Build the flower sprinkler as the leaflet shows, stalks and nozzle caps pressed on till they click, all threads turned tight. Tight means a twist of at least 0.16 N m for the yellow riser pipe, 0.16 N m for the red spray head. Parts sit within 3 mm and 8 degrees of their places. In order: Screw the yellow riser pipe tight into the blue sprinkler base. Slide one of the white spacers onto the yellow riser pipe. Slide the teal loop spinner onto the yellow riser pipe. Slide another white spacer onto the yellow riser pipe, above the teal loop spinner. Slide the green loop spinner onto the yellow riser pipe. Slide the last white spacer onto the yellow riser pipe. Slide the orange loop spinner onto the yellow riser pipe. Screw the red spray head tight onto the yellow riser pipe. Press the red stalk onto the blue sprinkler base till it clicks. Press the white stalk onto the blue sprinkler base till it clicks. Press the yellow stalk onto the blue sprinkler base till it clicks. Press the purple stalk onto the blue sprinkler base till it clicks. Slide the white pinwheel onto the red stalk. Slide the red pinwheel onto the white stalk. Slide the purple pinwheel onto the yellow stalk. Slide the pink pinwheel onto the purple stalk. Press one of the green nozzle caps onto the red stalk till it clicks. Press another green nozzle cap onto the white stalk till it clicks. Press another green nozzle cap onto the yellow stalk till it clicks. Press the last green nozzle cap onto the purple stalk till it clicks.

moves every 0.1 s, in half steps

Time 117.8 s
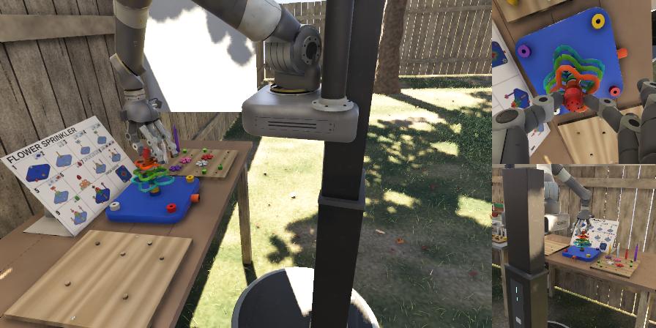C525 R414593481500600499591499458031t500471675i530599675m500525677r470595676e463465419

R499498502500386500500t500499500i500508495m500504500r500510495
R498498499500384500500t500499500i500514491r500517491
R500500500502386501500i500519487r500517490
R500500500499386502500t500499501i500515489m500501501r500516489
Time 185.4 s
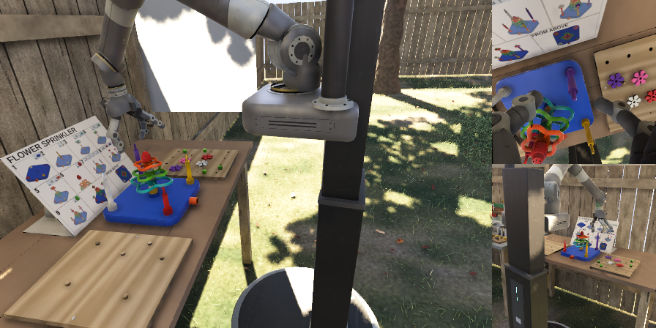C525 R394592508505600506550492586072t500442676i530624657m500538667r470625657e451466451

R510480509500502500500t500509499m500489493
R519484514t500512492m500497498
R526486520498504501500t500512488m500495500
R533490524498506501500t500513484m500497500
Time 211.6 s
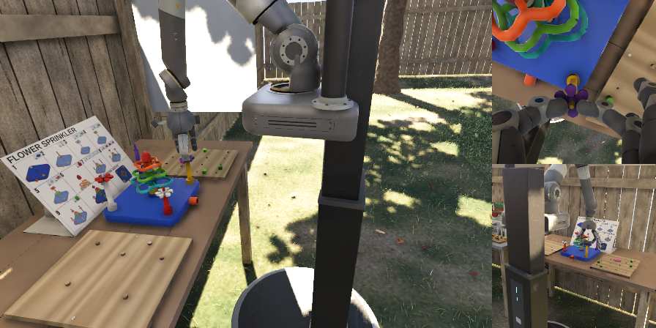C525 R442609498500600499484501599011t500479658i530595676m500513660r470596676e467447473

hold
hold
hold
Rt500503499m500496499
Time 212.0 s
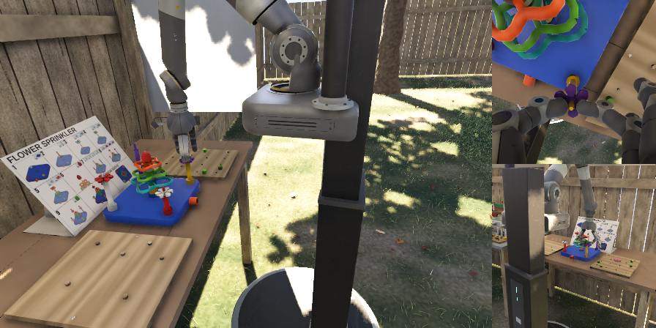C525 R442609499500600499484501599011t500479658i530595676m500513660r470596676e467448473

R500502500t500500499m500499500
Rt500498500m500502500
R500498500t500497500m500503500
R500486500t500495500m500505500
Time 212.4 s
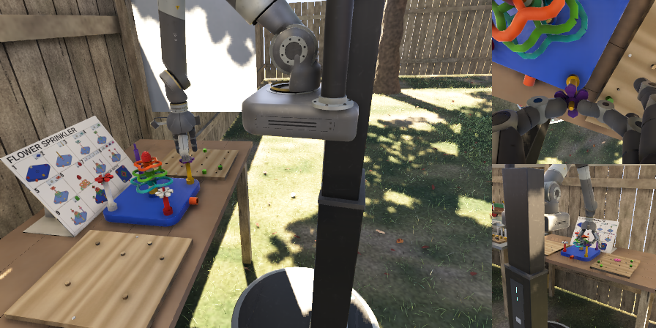C525 R442609499500600499484501599015t500477658i530595676m500515660r470596676e467448473

R499472502t500492500i500508496m500510500r500508496
R499464512t500494500i500517491m500510500r500517490
R494462529i500522486r500517490
R482472564t500499500i500519487r500516489
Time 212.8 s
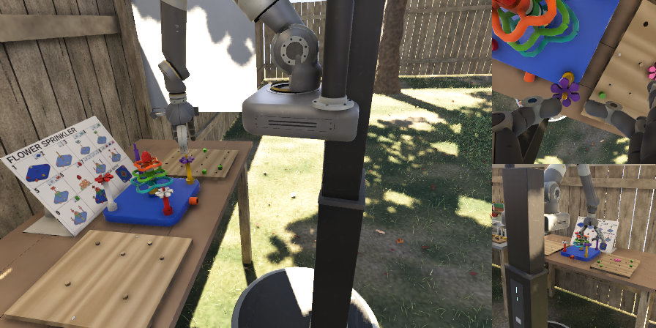C525 R441601503499600499484501599031t500471658i530613666m500525660r470612667e471444471

R473484596501498498500i500512491m500502500r500513490
R470500616i500507494r500510492
R468512624i500503497
R468526624502500501500i500503497r500503497
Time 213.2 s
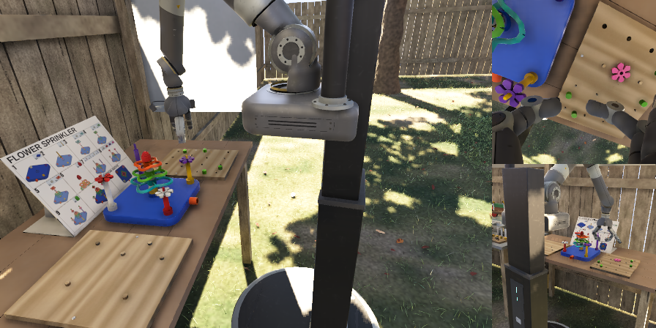C525 R434602529501600499484501599032t500471658i530620661m500527660r470624658e467450481

R469538620
R472558610
R475574599501498502500i500505496
R482586574
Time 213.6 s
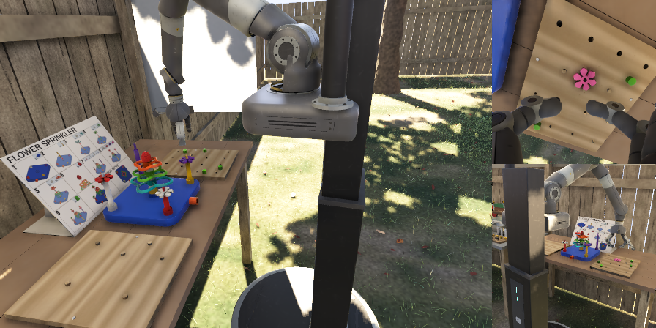C525 R429615553501600499483501598032t500471658i530624658m500527660r470624657e460467498

R488588544i500502498
R492568521
R496542505
R498518499
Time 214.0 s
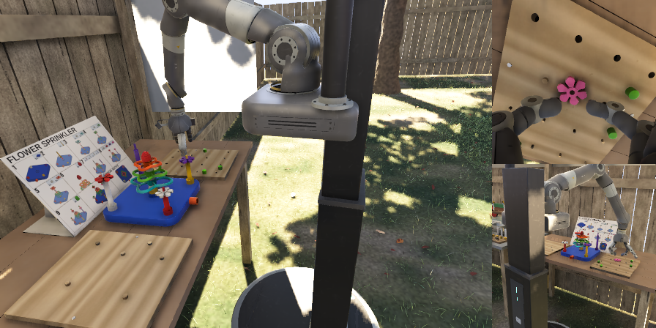C525 R427629557500600499483501598032t500471658i530624657m500527660r470624657e456480506

R501506498
hold
hold
R500512500t500504500m500496500
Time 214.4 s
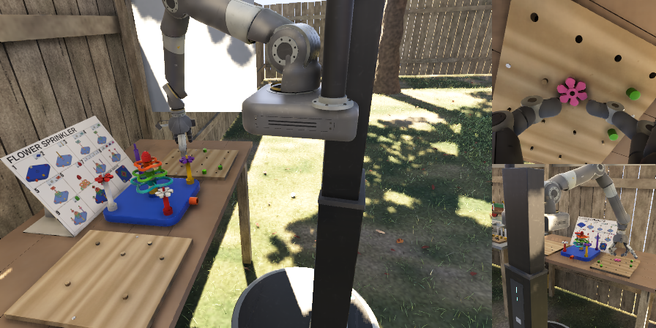C525 R427629557500600500483500598032t500471658i530624657m500527660r470624657e456480506

R498526499t500505500m500495500
R499532498m500495500
R498528499t500503500m500495500
R501520498t500503500m500495500
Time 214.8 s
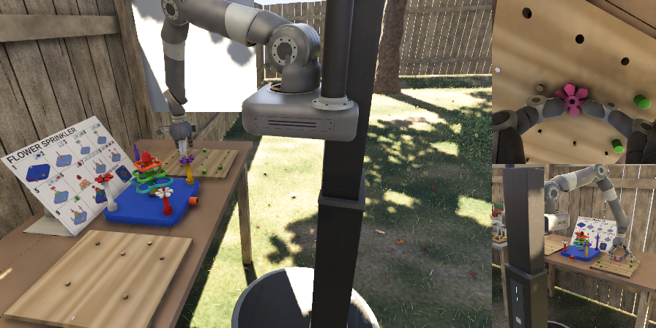C525 R427636557500600499483501598021t500476658i530624657m500520660r470624657e455485508

R500512500t500503500m500495500
Rt500503500m500495500
Rt500504500m500495500
Rt500504500m500495500
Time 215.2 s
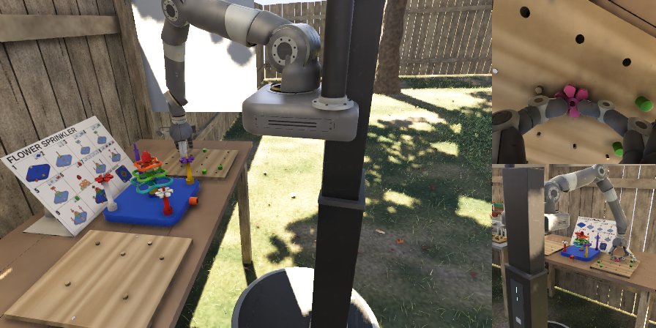C525 R427636557500600500483500598012t500479658i530624657m500515660r470624657e455486508

Rt500499500m500496500
Rt500500499m500498499r500499501
Rt500502498i500495504m500495497r500496504
Rt500505497i500493506m500494496r500493506
Rt500505498i500492506r500492506
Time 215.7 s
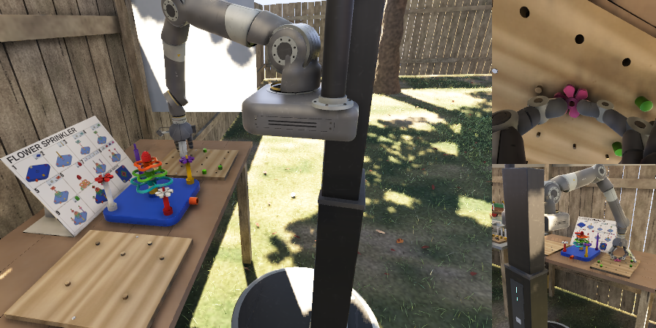C525 R427636557500600500483500598012t500479658i530621660m500514660r470621660e455486508

R501500498t500506498i500492506m500492496r500492506
R501486498i500492506r500492506
R500468500i500492505r500492505
R497434497i500492505r500492505
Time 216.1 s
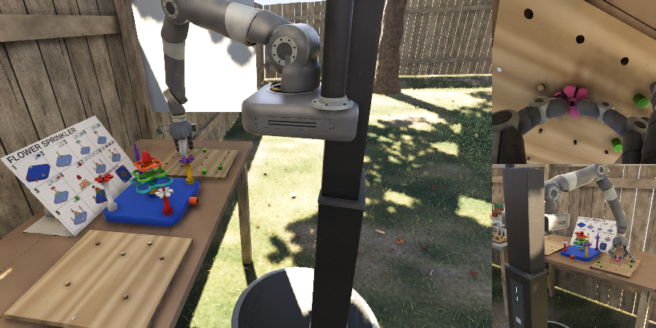C525 R427633557500600500483500598012t500479658i530611668m500514660r470611667e455483507

R492406490i500492505r500492505
R484388475501502498500i500492505r500492505
R473382461i500492505r500492505
R459388445500502500500i500493503r500492504
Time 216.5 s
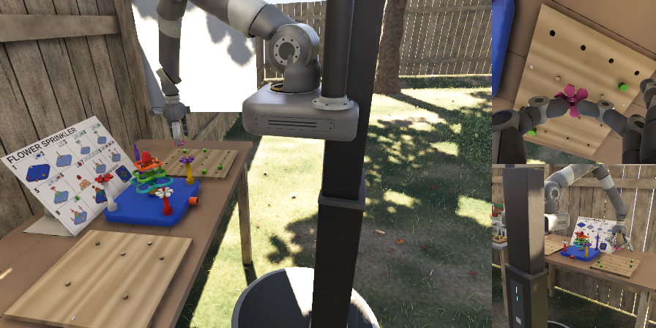C525 R424610552500600500483500599012t500479658i530601674m500514660r470601673e459466496

R451400430498504499500
R442418416499504498500
R434434407499504498500i500498501r500498501e496474416
R429454397499506498500
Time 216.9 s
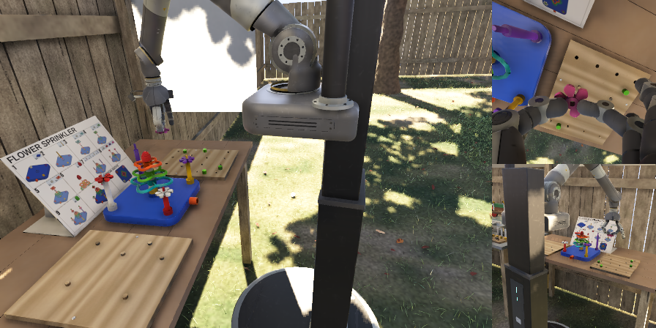C525 R411591534499600500487500599012t500479658i530596675m500514660r470596676e460456479

R427470395
R431488404500504500500
R440504417500504500500
R460516443
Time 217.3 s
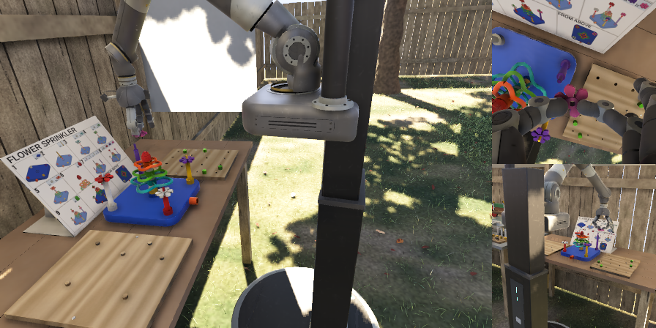C525 R396588513500600500490500600012t500479658i530595676m500514660r470595676e457457465

R479520469499502502500
R492512490
R501504498
hold
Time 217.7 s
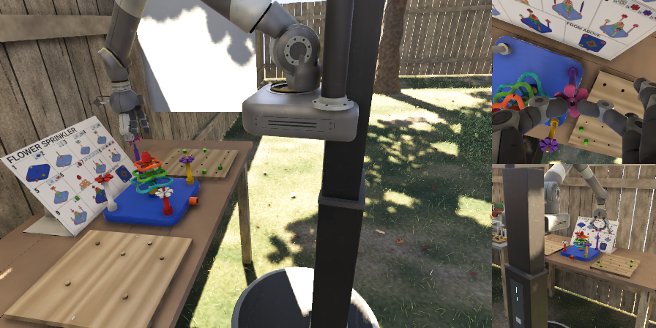C525 R394590509500600500491500600012t500479658i530595676m500514660r470595676e456459463

hold
R500506500499500498500
R498512499
R498516499
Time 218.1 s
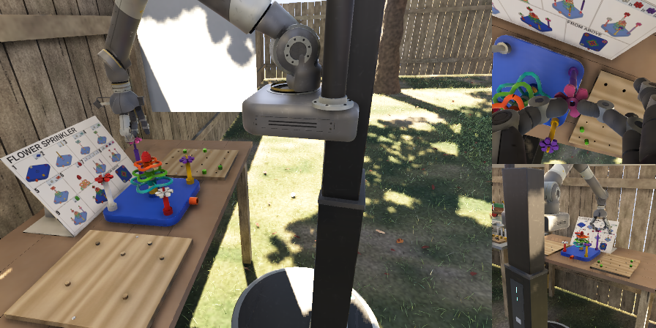C525 R394592509501600500491500600012t500479658i530595676m500514660r470595676e455460463

R500518500
R502520501
R500522500
R499520502
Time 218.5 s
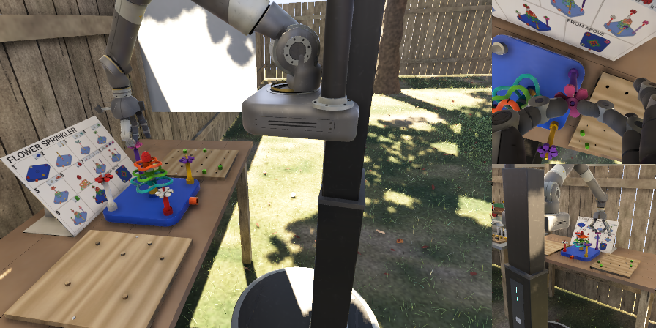C525 R394596508501600500491501600012t500479658i530595676m500514660r470595676e453463464

R499516502
R500510500
hold
hold
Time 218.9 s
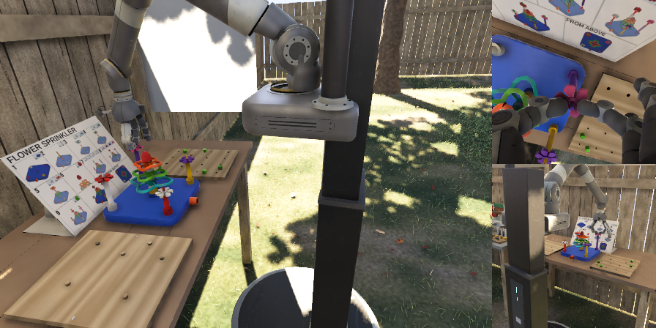C525 R393599509501600500491501600012t500479658i530595676m500514660r470595676e452464465

hold
Rt500502499m500496498
R500502500t500501500m500499500
Rt500498500m500502500
R500498500t500497500m500504500
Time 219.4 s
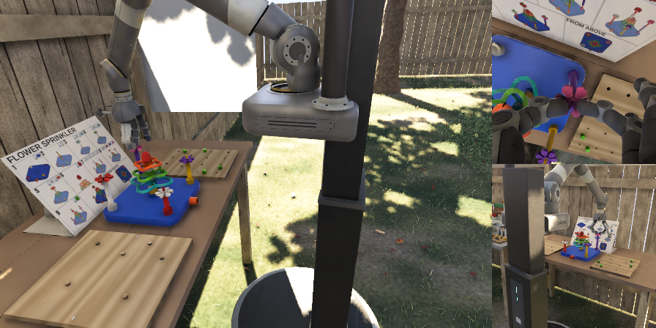C525 R393599508501600500491500600011t500480658i530595676m500514660r470595676e452464465

R502486501t500495500m500505500
R505472505t500492500i500508496m500509500r500508496
R516466523500502500500t500491500i500517491m500511500r500517491
R533466546500506500500t500494500i500517490m500509500r500522486
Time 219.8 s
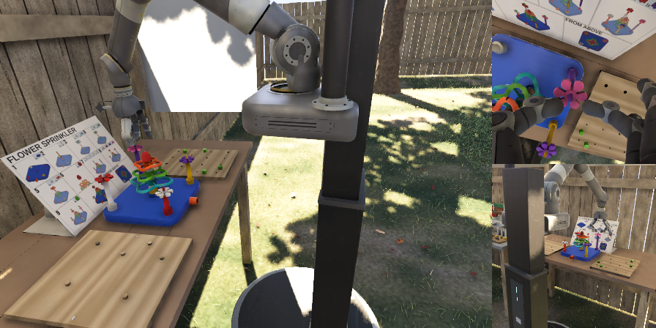C525 R395594510500600500492500600028t500472658i530602673m500523660r470603673e454461465

R554474575500512500500i500516489r500519487
R569482596500514500500i500514489r500513490
R576494606502514501500i500511492r500508494
R576504608502514501500i500507495
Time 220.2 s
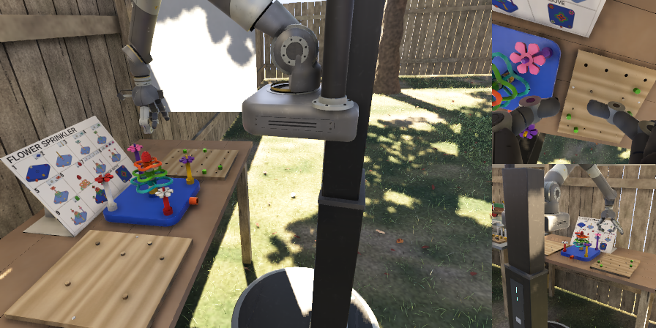C525 R407590527500600500500500600036t500469658i530619661m500528660r470621660e459456475

R575512606502514499500i500503498r500502498
R575520604502514499500r500502498
R576530602502514501500
R574536601502514501500i500501499
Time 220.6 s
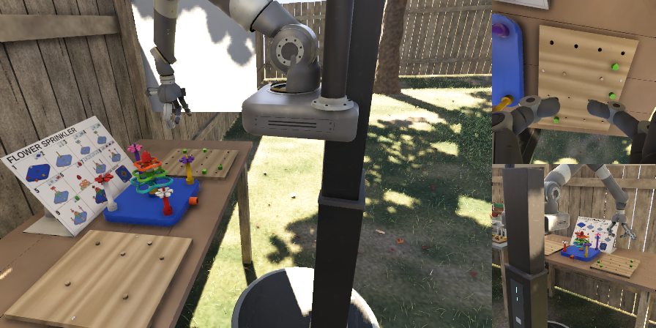C525 R426595553500600502512498599036t500469658i530624658m500528660r470622659e462459489

R570548600502514499500
R566560593502514499500
R560576583502512501500
R553588573504510501500
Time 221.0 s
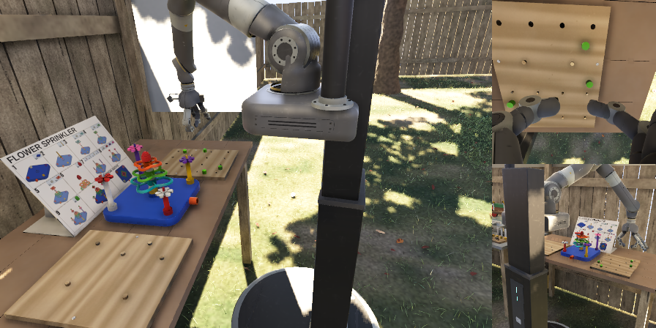C525 R441608574501600502522498597036t500469658i530623658m500528660r470622659e463469506

R539596552504508501500r500503497
R522594533e492570543
R508570515502502501500
R501544502
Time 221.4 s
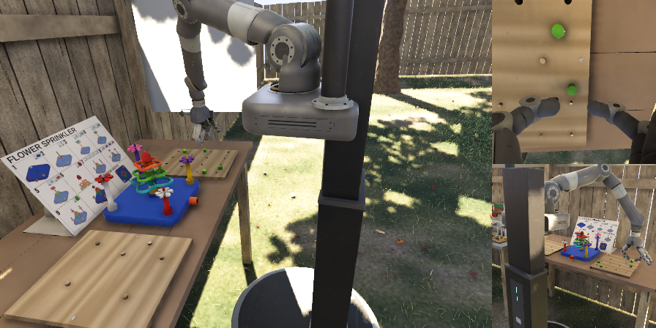C525 R447626583501600503526497597036t500469658i530623658m500528660r470622659e462484517

R498520499
Rr500504496
hold
hold
hold
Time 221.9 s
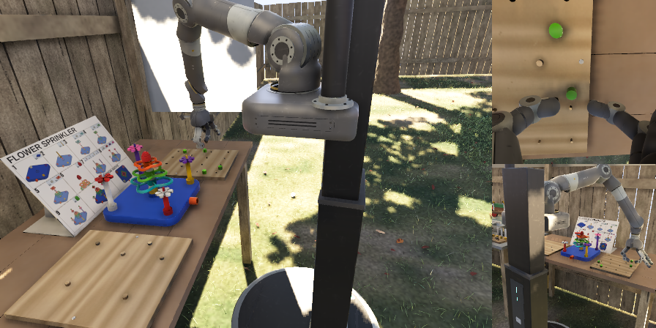C525 R447630583501600503526497596036t500469658i530623658m500528660r470622659e461486518

R500514500t500505500m500496500r500502498
R500528500m500495500
R501532498t500505500m500495500
R501528498t500503500m500495500r500503497
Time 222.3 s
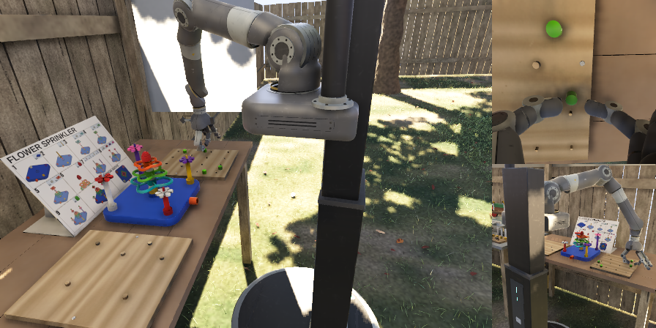C525 R447635583501600503526497596028t500473658i530623658m500524660r470621660e461490519

R500520500t500503500m500495500
R498512499t500503500m500495500
Rt500503500m500495500
Rt500504499m500495500
